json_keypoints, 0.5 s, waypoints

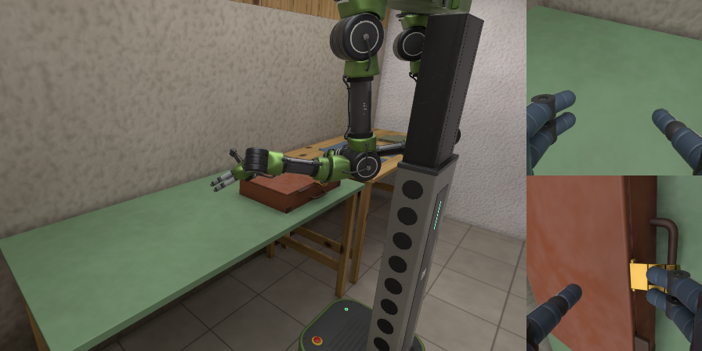R 393 -147 132, 57 0 -82, -82 0 -57, 62, tips 0 -40 145, 12 39 147, -12 39 147. L 447 415 230, 78 20 -59, 24 -97 -2, 74, tips 0 46 146, 12 -45 147, -12 -45 147. Base. Camera -392 1111 665, 63 -69 -35, -73 -68 2
{"right": {"points": [324.4, -146.8, 230.6, 426.7, -146.6, 155.8, 359.8, -146.8, 108.9], "thumb": [0.0, -40.2, 145.5], "index": [11.5, 38.6, 146.6], "middle": [-11.5, 38.5, 146.9]}, "left": {"points": [353.5, 390.6, 300.4, 458.6, 369.5, 228.9, 436.4, 460.4, 230.8], "thumb": [0.0, 45.7, 145.7], "index": [11.5, -44.9, 146.8], "middle": [-11.5, -44.9, 146.6]}, "base": [0.0, 0.0, 0.000]}

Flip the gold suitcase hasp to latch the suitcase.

{"right": {"points": [324.8, -146.8, 215.4, 427.3, -146.6, 140.7, 360.1, -146.8, 93.6], "thumb": [0.0, -40.5, 145.5], "index": [11.5, 39.0, 146.6], "middle": [-11.5, 38.9, 146.9]}, "left": {"points": [353.5, 390.5, 300.7, 458.5, 369.3, 229.1, 436.2, 460.4, 230.9], "thumb": [0.0, 45.8, 145.6], "index": [11.5, -44.9, 146.3], "middle": [-11.5, -44.7, 147.1]}, "base": [0.2, 0.1, 0.000]}
